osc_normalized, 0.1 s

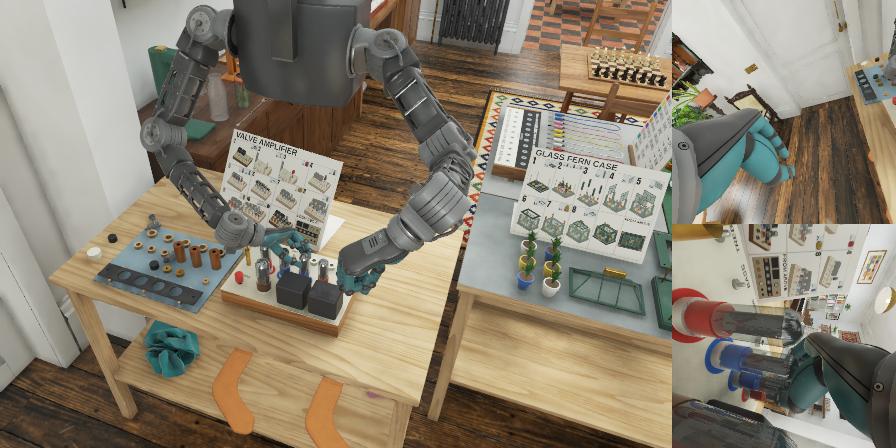R 294 116 954, 16 81 -56, -98 20 1, 22, tips 12 29 124, 23 65 125, 6 66 125, -10 44 56. L 652 371 1289, 2 -5 -100, -49 87 -5, 4, tips 15 -33 124, 16 -61 125, 7 -43 74, -10 -40 66. Base. Camera 1247 519 1936, -74 -24 -63, -33 94 3

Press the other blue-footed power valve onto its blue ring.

[-0.002, -0.004, -0.010, 0.000, 0.000, 0.000, 0.85, 0.000, 0.000, 0.000, 0.000, -0.006, 0.000, 0.000, 0.000, 0.000, 0.000, 0.000, 0.000, 0.000, 0.000, 0.000, 0.000, 0.000, 0.000, 0.90, 0.000, 0.000, 0.000, 0.000, 0.000, 0.000, 0.000, 0.000, 0.000, 0.000, 0.000, 0.000, 0.000, 0.000, 0.000]
